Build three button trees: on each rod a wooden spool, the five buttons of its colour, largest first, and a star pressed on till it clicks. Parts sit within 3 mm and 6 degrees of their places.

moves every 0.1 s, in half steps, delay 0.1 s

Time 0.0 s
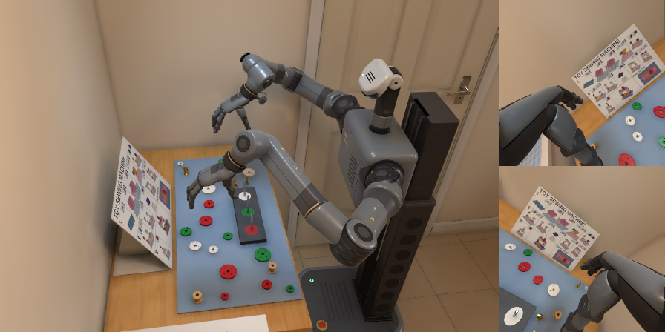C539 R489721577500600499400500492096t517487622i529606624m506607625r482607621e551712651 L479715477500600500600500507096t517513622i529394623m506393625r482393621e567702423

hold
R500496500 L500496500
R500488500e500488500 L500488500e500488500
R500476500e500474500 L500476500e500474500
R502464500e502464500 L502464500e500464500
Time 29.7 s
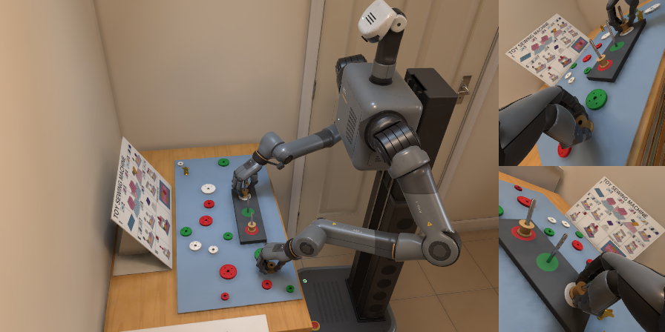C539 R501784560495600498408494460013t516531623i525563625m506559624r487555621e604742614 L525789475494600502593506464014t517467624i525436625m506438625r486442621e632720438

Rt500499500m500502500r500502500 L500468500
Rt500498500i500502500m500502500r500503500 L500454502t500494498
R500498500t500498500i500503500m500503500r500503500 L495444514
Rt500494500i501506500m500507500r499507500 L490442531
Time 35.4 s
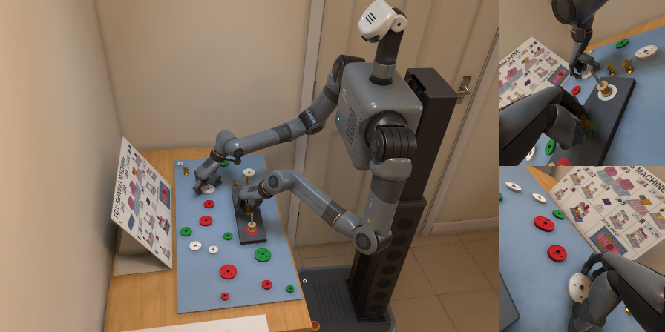C539 R464794573501600500414501449033t517513610i527582610m506544575r487540567e568738615 L506784537494600502593506463015t517469623i525435625m506438625r487444621e596743466

L500498500t500503500i500497500m500497500r500496500
R504506502t500505499i499493499m500500497r500500497 L498496500t500508500i501492500m500491500r499491500
R504500502m500500497r500500497 Lt500508500m500491500r499491500
R506484502 L498490500t500504500i500498500m500496500r499491500
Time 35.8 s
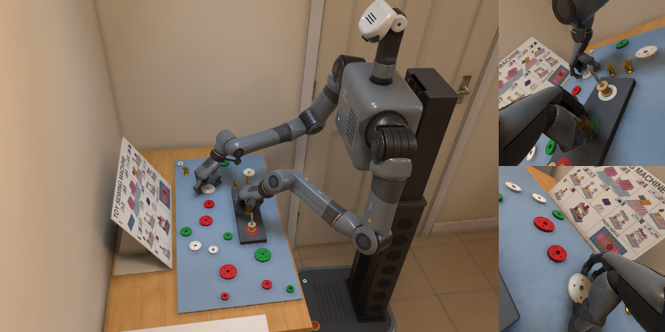C539 R464794573501600500414501449033t517513610i527581611m506544571r487540563e568738615 L506784537494600502593506463028t517474623i526429625m506431625r486436621e596743466

R508460501t501504500m500500497r500500497 L500476500t500506500i500496500m500495500r499489500
R521438492 L502454500t500511500i501491500m500490500r499488500
R544424481m500500497r500501498 L502430500t500515500i501485500m500485500r499484500
R562422475e544510505 L502426494t500515500i501486500m500486500r499485500
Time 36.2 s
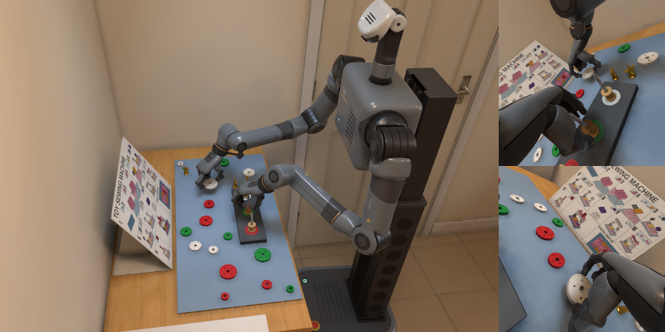C539 R468784572501600501414501449033t517512610i527580611m506544568r487540560e570738617 L506777537494600502593506463046t517484624i526421625m506422625r485422621e596742466

R574428472e550512502 L505444484500498500500m500491500
R583434468i499495499m500501498r500501499 L509472463500494498500
R585440466 L515500433498488496500
R583448466 L521520411498486496500
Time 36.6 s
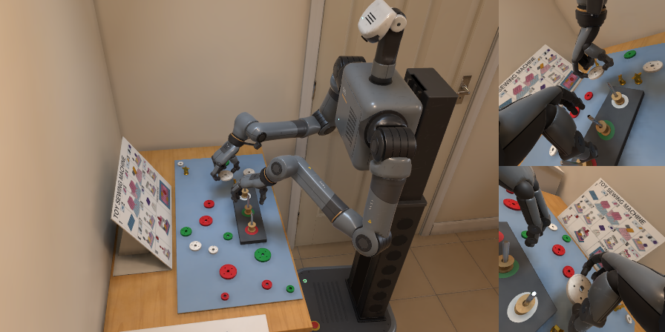C539 R484769567501600501414501449033t517512610i527580611m506544565r487542559e581740618 L507767531495600502594505466069t517496623i527410625m506410625r484410621e595742464

R579460468 L524530402498484496500
R562480475 L524534400498484496500
R537506485 L524536398498484494500
R517520493 L521536403498484496500e553470460
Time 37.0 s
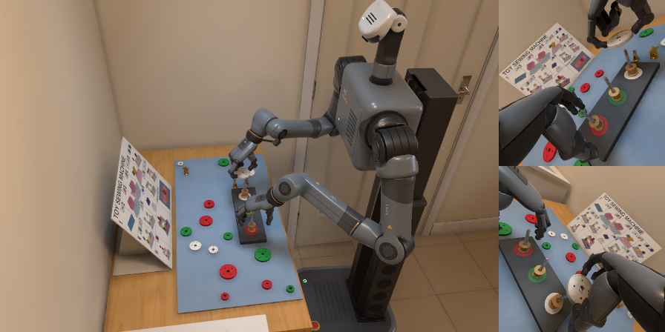C539 R499762561501600501414501449033t517512610i527580611m506545565r487542558e591741618 L513773509498600501597502478070t517497623i527410625m506410625r484410621e609738454

R506518498 L521540407498484496500
R500510500 L518542423498488496500
L512540451498492498500
R500502500 L506530478
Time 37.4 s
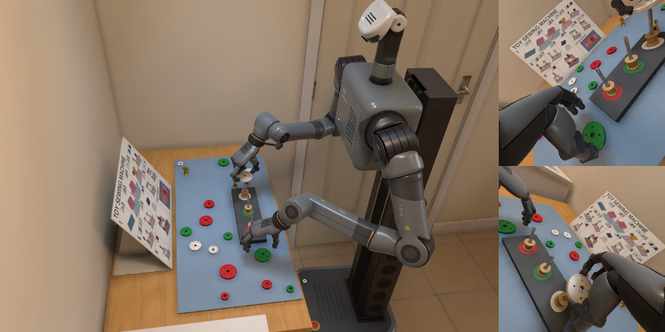C539 R501765560501600501414501449033t517512610i527580611m506545565r487542558e594741618 L517782490501600500599499488070t517497623i527410625m506410625r484410621e620732447

L500516494
L498506500
hold
hold
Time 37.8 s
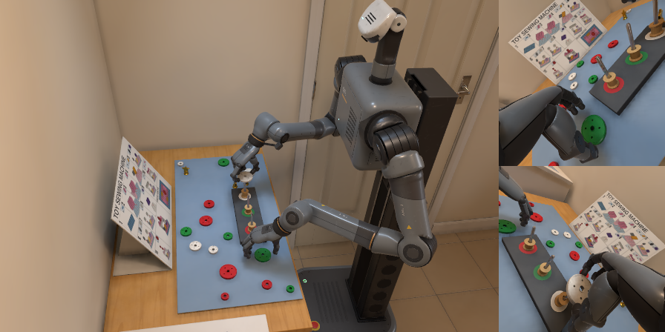C539 R501765560501600501414501449033t517512610i527580611m506545565r487542558e594741618 L517785489501600500599499488070t517497623i527410625m506410625r484410621e621732447

hold
Li500499500m500501500
Lt500504500i500495500m500513497r501507500
Lt500510500i501490500m500534482r503530490
Lt500514499i501487499m500539464r504547467
